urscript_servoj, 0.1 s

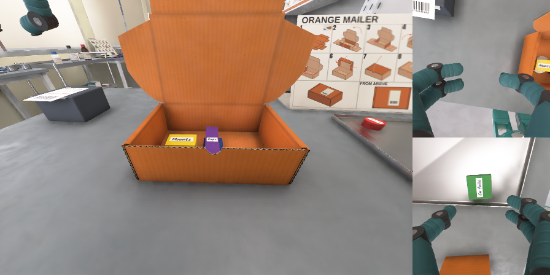R joints 109 105 -107 129 -83 72 47, 330 -373 104, 0 -1 -100, -100 8 0, 71, tips 0 -45 146, 12 44 147, -12 43 147. L joints 96 84 -66 127 -87 86 -23, 416 247 199, 26 3 -97, 1 -100 -3, 45, tips 0 32 130, 12 -30 130, -12 -30 130. Torso joints 471. Base. Head 0 34. Camera 195 0 189, 83 0 -56, 0 -100 0
servoj([1.9106, 1.8309, -1.8659, 2.2528, -1.4460, 1.2537, 0.8162]) # right
rq_move(111) # right
set_thumb([0.000, -0.045, 0.146]) # right
set_index([0.012, 0.044, 0.147]) # right
set_middle([-0.012, 0.043, 0.147]) # right
servoj([1.6681, 1.4638, -1.1536, 2.2243, -1.5235, 1.5064, -0.4060]) # left
rq_move(165) # left
set_thumb([0.000, 0.032, 0.130]) # left
set_index([0.012, -0.030, 0.130]) # left
set_middle([-0.012, -0.030, 0.130]) # left
set_torso([0.471])
set_base([0.000, 0.000, 0.0000])
set_head([-0.0014, 0.6004])

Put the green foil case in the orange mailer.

servoj([1.8727, 1.8403, -1.8824, 2.2501, -1.4864, 1.2186, 0.8106]) # right
set_middle([-0.012, 0.044, 0.147]) # right
servoj([1.6685, 1.4651, -1.1532, 2.2258, -1.5233, 1.5072, -0.4054]) # left
rq_move(164) # left
set_thumb([0.000, 0.032, 0.129]) # left
set_head([0.0007, 0.5989])
